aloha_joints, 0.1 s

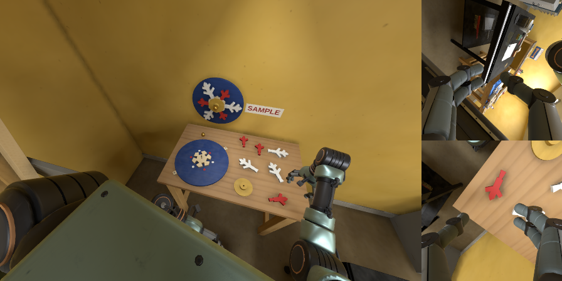R joints 24 -5 87 -5 -111 -57, 537 -203 1040, 0 -1 -100, 54 84 -1, 68, tips 0 -43 146, 12 42 147, -12 42 147. L joints -49 -2 141 -123 94 -70, 156 39 1089, -4 -85 -52, 34 -50 79, 25, tips 0 21 145, 12 -20 147, -12 -20 147. Torso joints 917. Base. Head 27 50. Camera 124 42 1675, 57 30 -76, 46 -89 0
[-0.861, -0.034, 2.457, -2.147, 1.648, -1.219, 0.20, 0.000, 0.021, 0.145, 0.012, -0.020, 0.147, -0.012, -0.020, 0.147, 0.423, -0.085, 1.520, -0.085, -1.942, -1.001, 0.54, 0.000, -0.043, 0.146, 0.012, 0.042, 0.147, -0.012, 0.042, 0.147, 0.917, 0.000, 0.000, 0.000, 0.479, 0.866]

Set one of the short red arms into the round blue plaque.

[-0.855, -0.014, 2.453, -2.132, 1.637, -1.207, 0.20, 0.000, 0.021, 0.146, 0.012, -0.021, 0.147, -0.012, -0.021, 0.147, 0.428, -0.090, 1.511, -0.091, -1.938, -1.000, 0.54, 0.000, -0.044, 0.146, 0.012, 0.042, 0.147, -0.012, 0.042, 0.147, 0.917, -0.001, -0.001, -0.001, 0.479, 0.866]
